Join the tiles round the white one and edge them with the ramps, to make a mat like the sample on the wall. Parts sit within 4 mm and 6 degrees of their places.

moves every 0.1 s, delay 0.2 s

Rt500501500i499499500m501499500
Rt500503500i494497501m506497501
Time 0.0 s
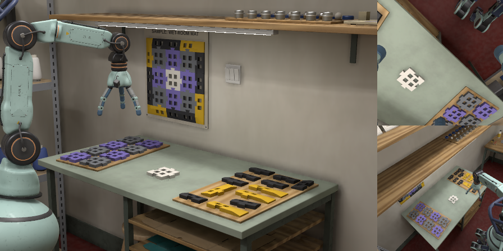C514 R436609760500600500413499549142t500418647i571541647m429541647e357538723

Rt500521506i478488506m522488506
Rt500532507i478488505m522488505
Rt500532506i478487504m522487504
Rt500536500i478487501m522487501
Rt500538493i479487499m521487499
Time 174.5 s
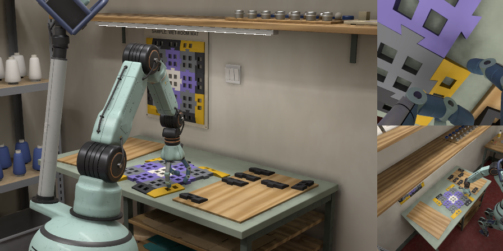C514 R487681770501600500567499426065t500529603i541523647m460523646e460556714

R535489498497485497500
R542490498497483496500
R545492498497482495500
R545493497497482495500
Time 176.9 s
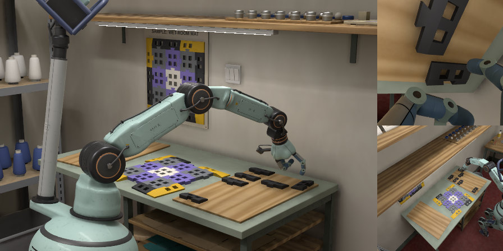C514 R602674762529591528566459563065t500529603i541523647m460523646e507594708

R521506499502492498500
R513506499502495498500
R507503500501497499500
hold
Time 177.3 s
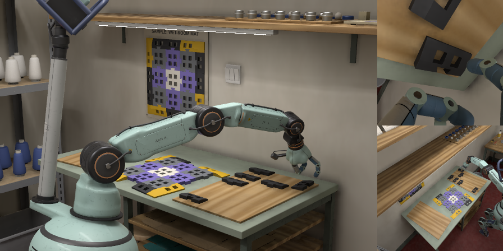C514 R612676761528589535556455570065t500529603i541523647m460524646e515609706

hold
hold
Ri492495500m509494500
Ri487493501m512493502
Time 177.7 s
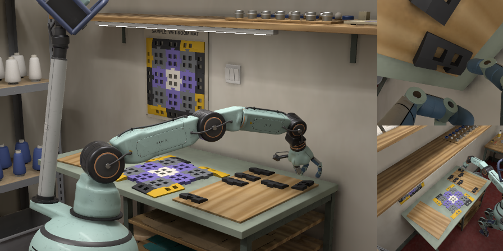C514 R612676761527589536555455570065t500528603i541523647m460523646e515612705

Ri488493501m512493501
Ri488493500m512493500
Ri489494499m511494499
hold
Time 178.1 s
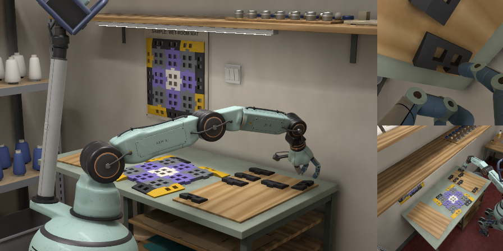C514 R612676761527589536555455570046t500529603i528516648m472516648e515612705

hold
hold
hold
hold
R498506498
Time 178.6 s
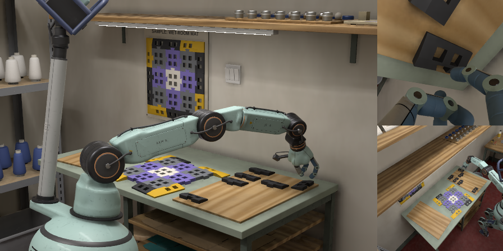C514 R612676761527589536555455570034t500528603i520512647m480512647e515612705

R496513497500500499500
R496513498
R496511499
R498511499
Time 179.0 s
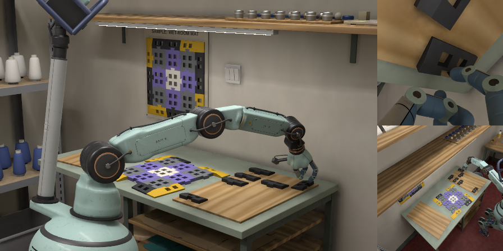C514 R611680760528589536555454570034t500529603i520512647m480512647e514608705

R500511499
R500509500
R500507500
R500504500
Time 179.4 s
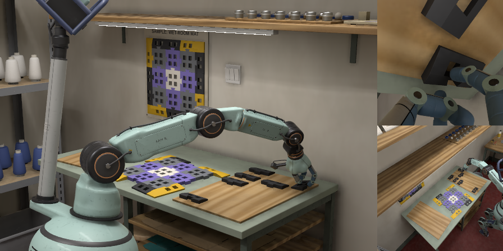C514 R611685760528589536555455570034t500529603i520512647m480512647e514609706

hold
hold
Ri492495500m508495500
hold
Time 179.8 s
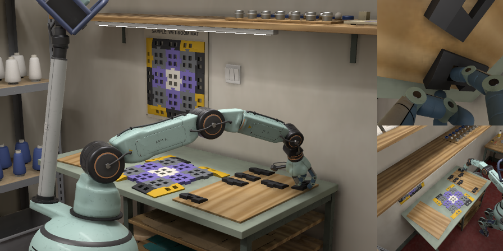C514 R611686760528589536555455570034t500528603i520512647m480512647e515610706

hold
Ri495497499m505497499
Ri493496498m507497498
Ri490496497m510497497
Ri488496496m512497496
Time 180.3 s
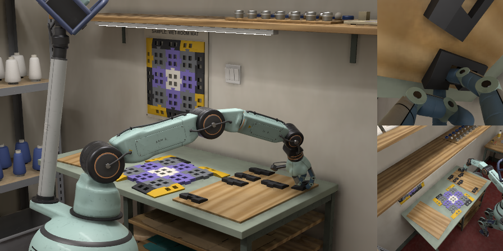C514 R611686760528589536555454570024t500529603i514507648m486507648e515610706

Ri486496494m514497495
Ri484497492m516498493
Ri483497492m517498492
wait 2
R500496500
R499490500
R497484500500499500500
R492482499500496500500
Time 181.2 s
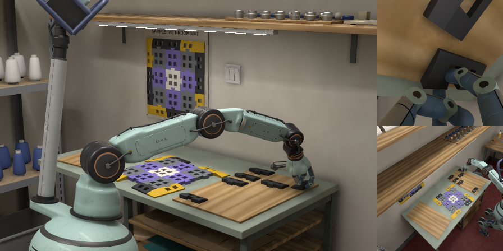C514 R611684760528589536555455570023t500528603i514506648m486506648e514608706

R483483498500489500500
R473486498500482500500
R464489497500477500500
R457491496500472501500
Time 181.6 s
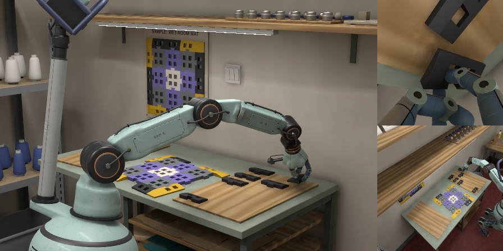C514 R603677760523589540543454578023t500529603i514506648m486506648e511597704

R455494496500470501500
R455496497500470501500
R454497497499471501500
R454498497499470501500
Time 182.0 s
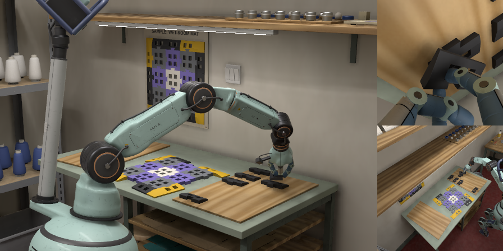C514 R584674759504589546506454588023t500528603i514506648m486506647e505585702

R454499497500470501500
R454501497500470501500
R454502498499470501500
R455503498499470501500
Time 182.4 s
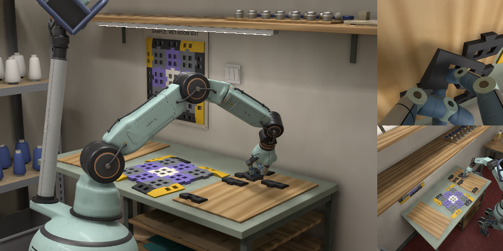C514 R563673757484589543467454583023t500529603i514506648m486506647e500578702

R454505498499469501500
R455506498499470501500
R462507498500475501500
R471507499500480501500
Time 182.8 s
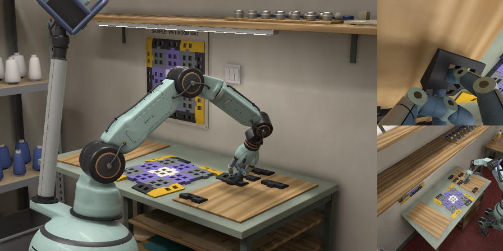C514 R542675756467589531435455561023t500528603i514506648m486506647e495574705

R481507500500486500500
R489507500499491500500
R495504499
R498501500500499501500
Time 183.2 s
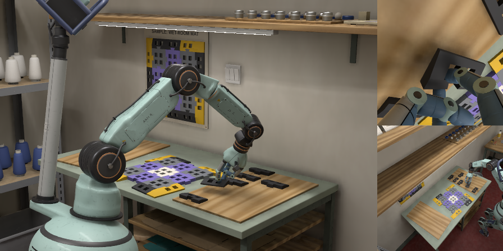C514 R533678756461589523423455544023t500529603i514506648m486506647e494573707

hold
hold
R501504500500500501500
R501509499501501502500
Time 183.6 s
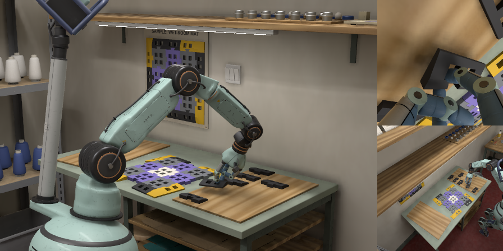C514 R532679756460589522422454543023t500528603i514506648m486506647e494574707

R501510499501501502500
R500509500501501502500
R500508500
R500508500
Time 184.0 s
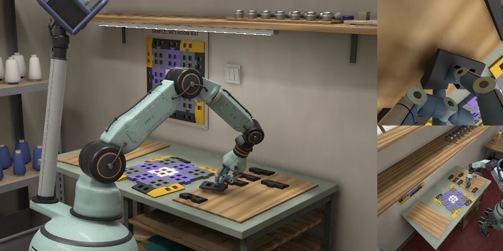C514 R532683756458587524424451544023t500529603i514506648m486506647e496577708

R500507500
R500505500
hold
R500501500
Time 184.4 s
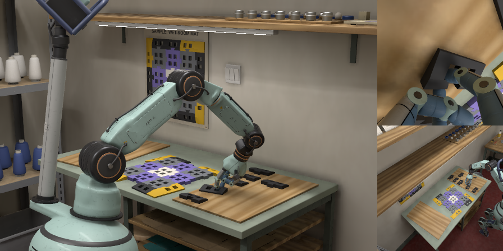C514 R533686756457587524425451544023t500528603i514506648m486506647e497578708

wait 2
Ri506503500m492505500
Ri510506500m492505499
Ri509505499m492505499
Ri508505500m493504500
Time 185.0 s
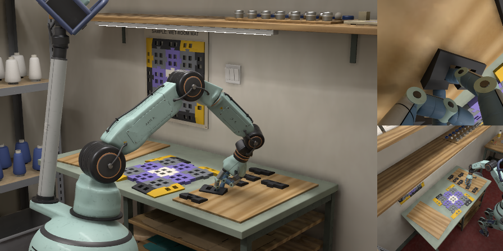C514 R533686756457587524425451544029t500529603i517508647m483509647e497578708

Ri501501500m498501500
Ri498500500m501500500
Ri496499500m503499500
hold
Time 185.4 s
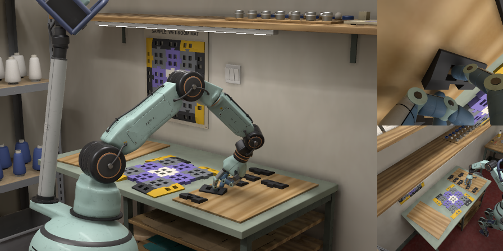C514 R533686756457587524425451544037t500529603i522512647m478512647e497578708

hold
hold
R500495500
R500489500i500501500
R500486500500502500500
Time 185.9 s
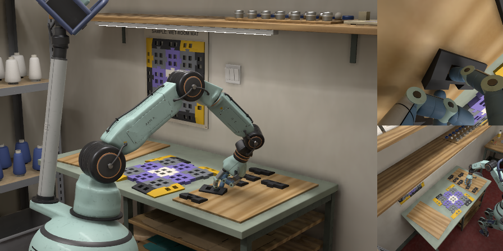C514 R533686756457587524425451544033t500528603i519511647m480511647e497578708

R499485500500506500500
R498488499499512500500
R497492498499518499500
R496494498499524498500
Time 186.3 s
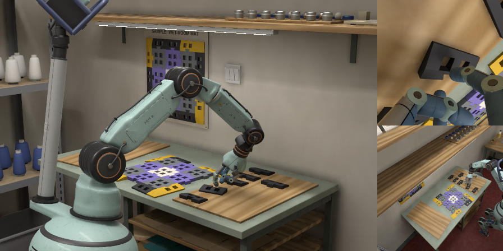C514 R532679756459587527428451549033t500529603i519512647m480511647e494573706

R494493498499528499500
R493493497499530499500
R492494497499530499500
R491496497498530499500
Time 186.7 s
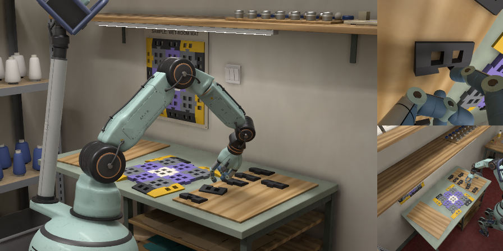C514 R531677755473588538450453573033t500528603i519512647m480511647e486563701

R490497497498530499500
R490498498498530499500
R490499498498529500500
R491500498498529500500
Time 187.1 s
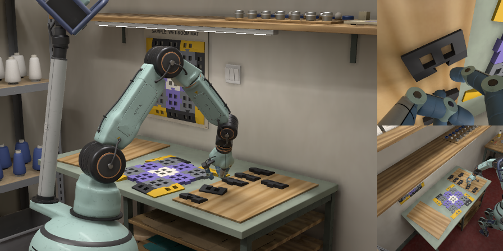C514 R528675754494590544488456589033t500529603i519512647m480511647e476555698

R491502498498529500500
R492503499499525500500
R495502499499520500500
R497502500499514500500
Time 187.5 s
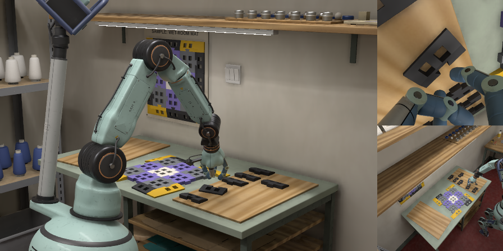C514 R524675753513591540528458587033t500528603i519512647m480511647e469551697

R498502501500509500500
R500501500500505500500
hold
hold
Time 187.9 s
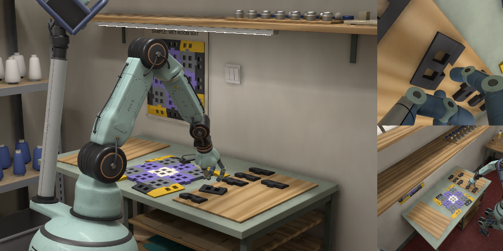C514 R523676753520591536544459580033t500529603i519512647m480511647e467550698

hold
Ri497498500m503499500
hold
hold
hold
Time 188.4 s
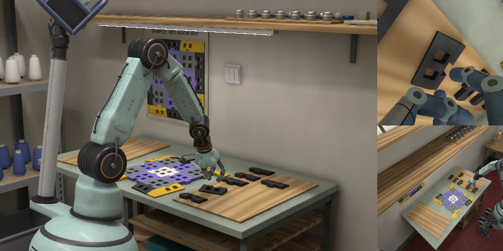C514 R523676753520591535545459580031t500529603i518511647m482510647e467550698

hold
hold
hold
hold
hold
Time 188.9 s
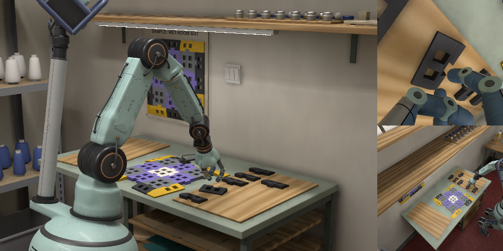C514 R523676753520591535545459580029t500529603i517510647m483510647e467550698

R500507500
R499513499500499500500
R499513499
R500511499
R500511500
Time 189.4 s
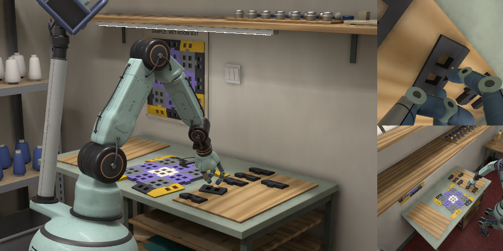C514 R523681753520591536544459580029t500528603i517510647m483510647e469552700

R500511500
R499510500
R500507500
R500504500
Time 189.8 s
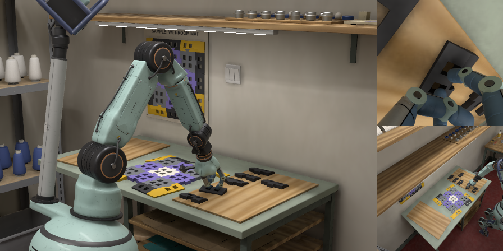C514 R523685753520591536544459580029t500529603i517510647m483510647e472554702

hold
hold
Ri500500499
Ri495497500m505497500
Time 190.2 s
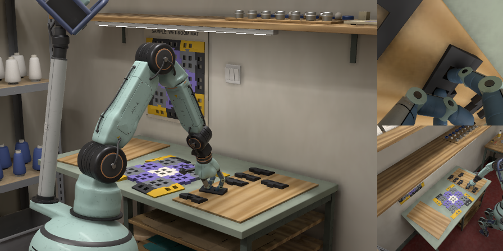C514 R523686753520591536544459580029t500528603i516510647m483510647e473555703

Ri495497500
hold
Ri494496499m506497499
Ri492495497m508496498
Ri490494496m511495497
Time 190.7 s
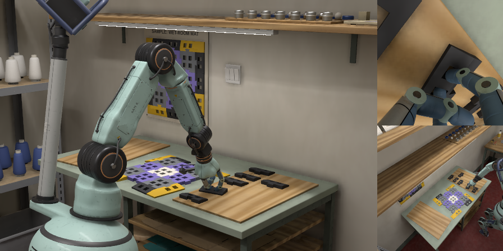C514 R523686753520591536544459580025t500529603i514508648m485508647e473555702

Ri488493494m512496496
Ri486494493m514496494
Ri485495492m515497493
Ri484497492m514499493
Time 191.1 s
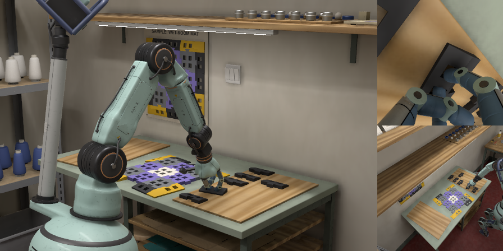C514 R523686753520591536544459580023t500529603i514505648m487506648e472555702

Ri483499492m513501493
Ri482501492m513503494
hold
hold
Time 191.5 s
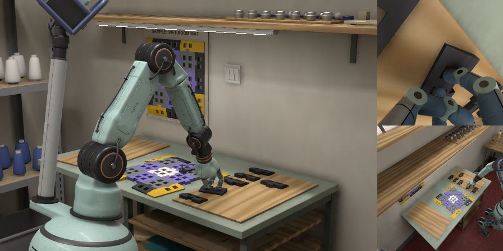C514 R523686753520591536544459580023t500528603i512506647m486507647e472555702

R500495500
R500490500
R499485501500499500500
R498482503500497500500
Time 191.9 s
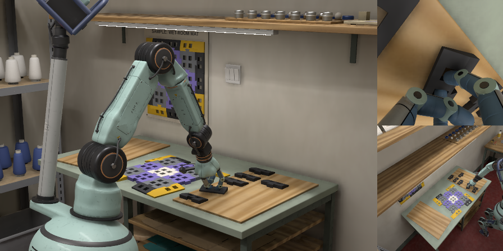C514 R523684753520591536544459580024t500529603i512507647m485510648e471554701

R496484507500490500500
R493487511500483500500
R489491516500478500500
R486493520500474500500
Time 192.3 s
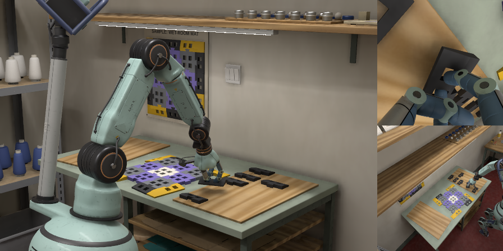C514 R521677756514591538532459586024t500528603i511507647m485510648e468551699

R485496521501472500500
R485498521501472501500
R485500522500472501500
R485502523500472500500
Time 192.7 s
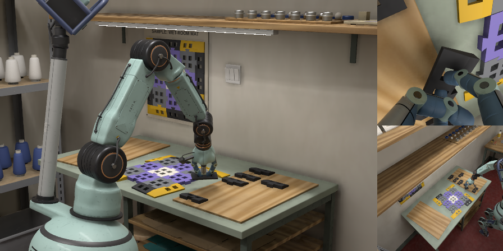C514 R514675765498591541495459591024t500529603i511507647m485510648e470553701

R485504522501472500500
R486506521501473501500
R489508518501477501500
R492509513501482501500
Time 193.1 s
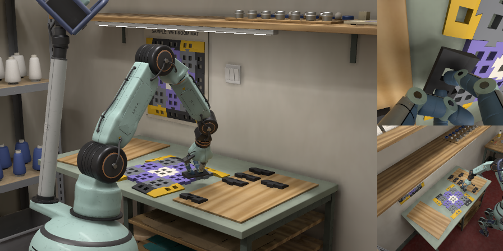C514 R507677774481591537458458581024t500528603i511507647m485510648e473558708

R495508508500487500500
R497506504500491500500
R499503501
R500501500
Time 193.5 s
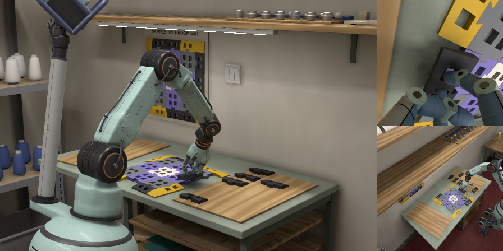C514 R504680778473591532442458570024t500529603i511507647m485510648e476563713

hold
hold
R500502499500503500500
R500504499500506500500
R500505499501508500500
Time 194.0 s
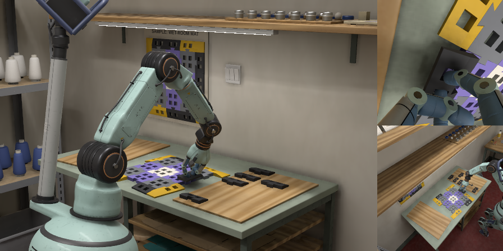C514 R504681778473591532442458569024t500529603i511507647m485510648e476563713

R501505499501508499500
R500503498500506499500
R499502499500503500500
R500504500
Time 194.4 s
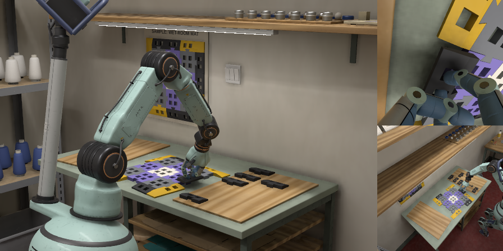C514 R504683778477591536449458575024t500528603i511507647m485510648e476562712

R500507500
R500507500
R500507500
R500506500
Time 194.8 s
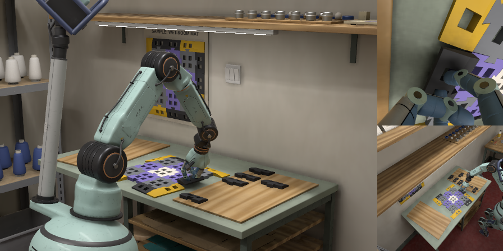C514 R504685778477590536451457576024t500529603i511507647m485510648e477564713

R500505500
R500504500
R500503500
hold
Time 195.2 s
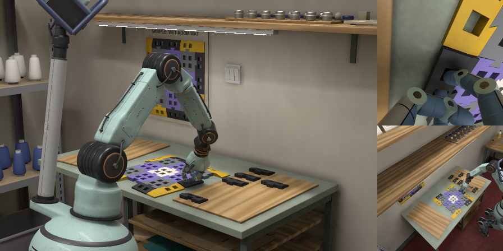C514 R504688778477590536451457576024t500528603i511507647m485510648e477565714

hold
R500500500
hold
Ri506503500m498501500
Ri509505500m496502500
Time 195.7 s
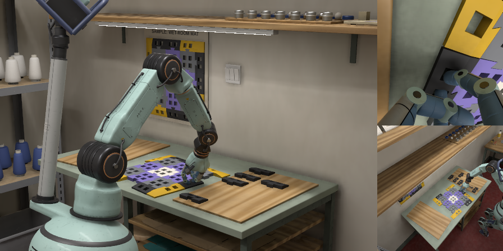C514 R504688778477590536451457576024t500529603i511507647m485510648e478565715

Ri508505499m495503500
Ri509506499m497502500
Ri507506500m501500500
Ri505506503m502499500
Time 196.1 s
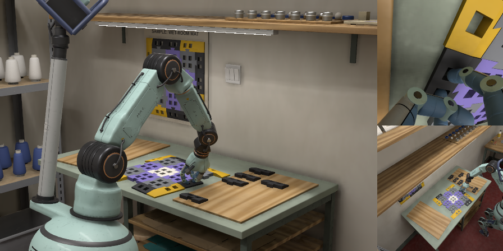C514 R504688778477590536451457576032t500529603i518510645m481512648e478565714

Ri499503503
Ri491499502m501499500
Ri490499501m501499500
Ri490498501
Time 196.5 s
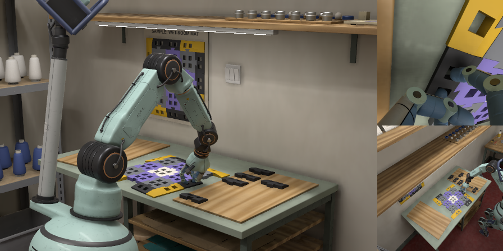C514 R504688778477590536451457576031t500528603i518511647m483511648e478565714

Ri492497500
Ri496497499
Ri501497498
Ri509500499m502500500
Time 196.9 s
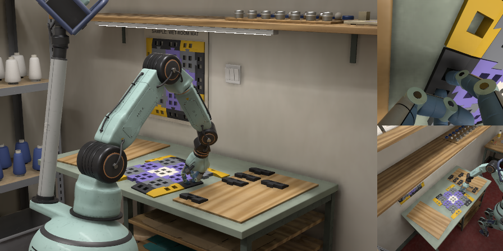C514 R504688778477590536451457576027t500529603i511510648m482511648e478565714

Ri509502499m499501498
Ri507505501m496502498
Ri501504501m497501498
Ri497505503m498500500
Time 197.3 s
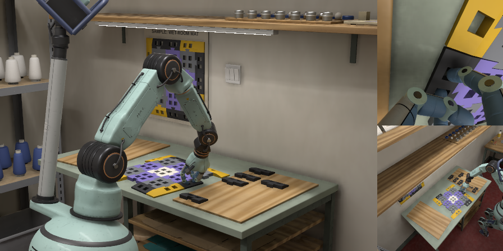C514 R504688778477590536451457576031t500528603i519510647m482511647e478565715

Ri493505502
Ri491505502
Ri493506501
Ri497506500
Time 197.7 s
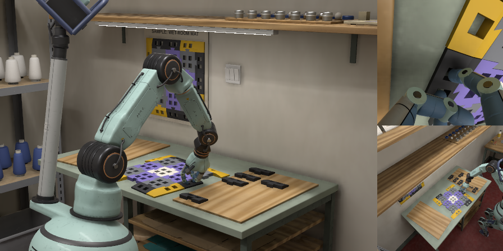C514 R504688778477590536451457576031t500529603i514512649m480511646e478565714

Ri501505499
Ri508505499
Ri509503499
Ri510501499
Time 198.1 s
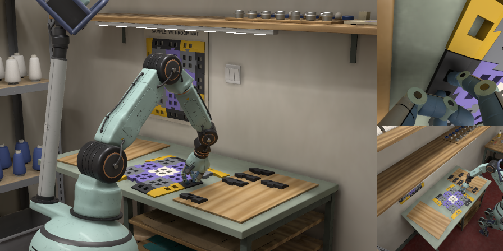C514 R504688778477590536451457576030t500528603i512513648m480512647e478565714

Ri511501500
Ri509500501
R500495499i506500503
R501490498500501500500i497499503
